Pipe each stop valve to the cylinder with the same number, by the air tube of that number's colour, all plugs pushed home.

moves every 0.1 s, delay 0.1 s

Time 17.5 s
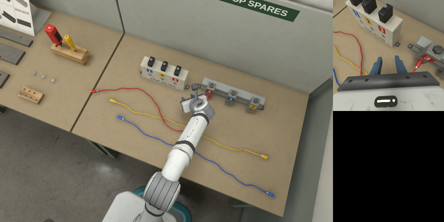C569 R525782372476576560593500537036e499707258

R446497507500481500500
R444498508500482500500
R443499509500483501500
R444500509500484501500
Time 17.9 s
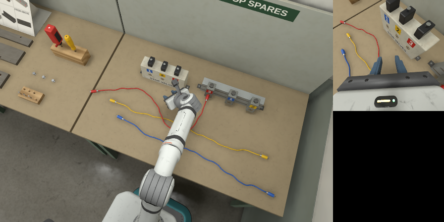C569 R502781375461576552580500560036e495707261

R445500510500485501500
R444501510501485500500
R445502511501486500500
R445503511500486501500
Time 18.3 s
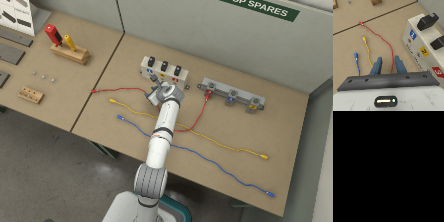C569 R482781379451576543567500575036e490709266

R445503511500486501500
R445504511500486501500
R446504511500486500500
R446505511500486500500
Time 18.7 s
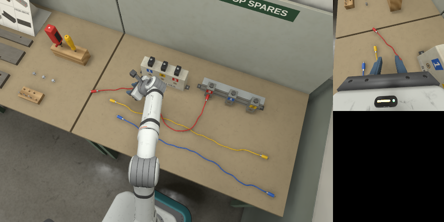C569 R458782383443576533550500587036e484713275

R446507511501485501500
R446508511501485501500
R447509511500484501500
R448510511500483501500
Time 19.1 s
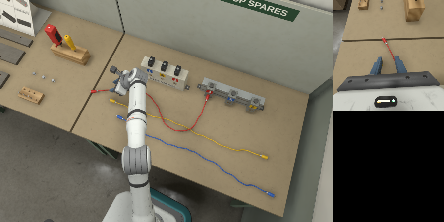C569 R436785388438575520530500595036e477721285

R452512509500482501500
R458512508500482501500
R469512505500483501500
R480512502501485501500
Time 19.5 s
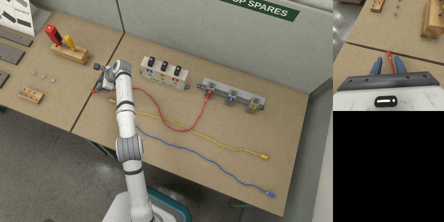C569 R415790392434575503505500600036e468734298

R491508500501490500500
R496504500500494500500
R499501500500497500500
R500501500
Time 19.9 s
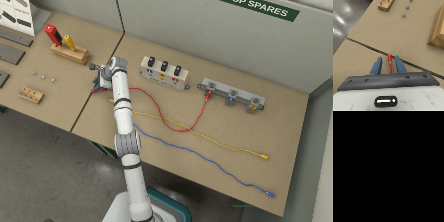C569 R410794392435575493489500599036e465744305

hold
hold
hold
R497505500
R494512500500499500500
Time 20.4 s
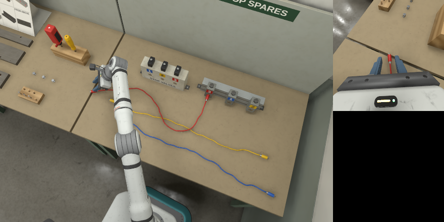C569 R410794392434575492488500599036e465744305

R491520500500498500500
R491524500500498500500
R493524500499498500500
R496521500
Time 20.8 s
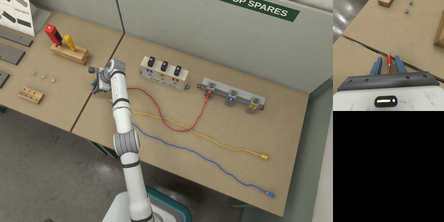C569 R406802392435575491486500599036e463747307

R498515500
R499509499
hold
hold
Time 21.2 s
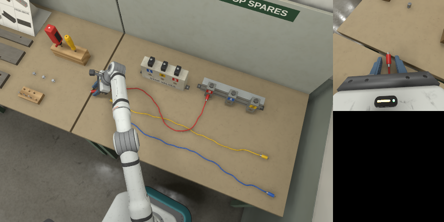C569 R405808392435575490485501599036e462750308

hold
hold
hold
R500500500500500500464
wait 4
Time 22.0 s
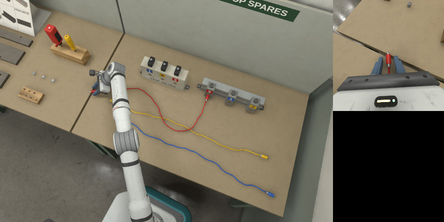C569 R405808392435575490485501599027e462750308

hold
hold
hold
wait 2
R501494500500504500500
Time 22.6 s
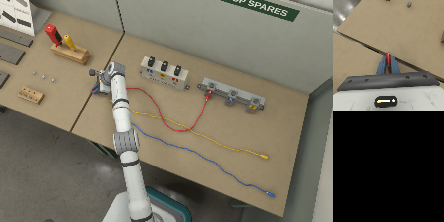C569 R405808392435575490485501599013e462750308

R502489500500508500500
R505482500501513500500
R510479500501518500500
R516478498500520500500
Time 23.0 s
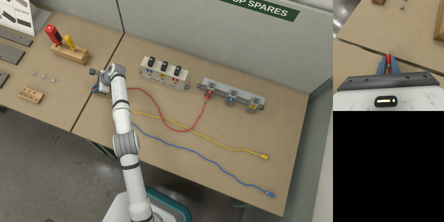C569 R407803392434575499499500600013e463744304

R521479496500520500500
R525482496500520500500
R529483495500520500500
R533485494500520500500
